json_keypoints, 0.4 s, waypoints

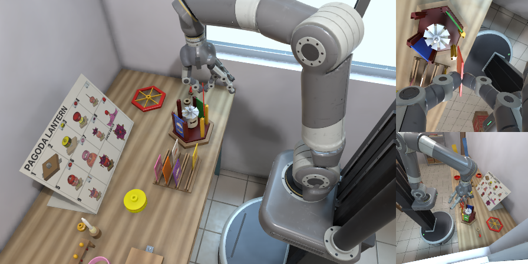R 467 -159 277, -13 3 -99, -90 -43 11, 0, tips 0 -12 175, 30 101 175, 0 8 177, -30 95 176. Base. Camera 190 511 970, 25 -55 -79, -92 -38 -2
{"arm": {"points": [482.5, -162.3, 395.5, 475.5, -154.9, 275.5, 457.5, -163.5, 277.7], "thumb": [0.0, -12.3, 174.8], "index": [30.3, 101.0, 174.5], "middle": [0.0, 8.1, 177.3], "ring": [-30.3, 95.1, 176.5]}, "base": [0.0, 0.0, 0.000]}

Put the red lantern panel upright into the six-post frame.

{"arm": {"points": [479.9, -184.8, 382.5, 475.3, -175.1, 262.5, 455.7, -178.1, 264.7], "thumb": [0.0, -0.3, 169.3], "index": [30.3, 107.4, 170.0], "middle": [0.0, -11.1, 167.8], "ring": [-30.3, 95.6, 176.2]}}
